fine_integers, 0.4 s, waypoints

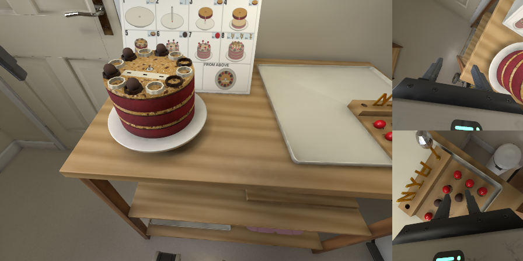R 465 -551 62, 37 -29 -88, -62 -78 0, 34. L 372 421 182, 25 7 -97, 26 -97 0, 68. Base. Camera 118 9 356, 66 8 -74, 11 -99 0
46495,-55136,6220,27410,-9540,6899,3429,37217,42089,18246,-30531,-4046,-4024,6845,0,0,0

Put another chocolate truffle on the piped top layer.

46546,-54796,3277,27410,-9538,6898,3429,37202,42089,18238,-30530,-4045,-4023,6845,1,-1,5
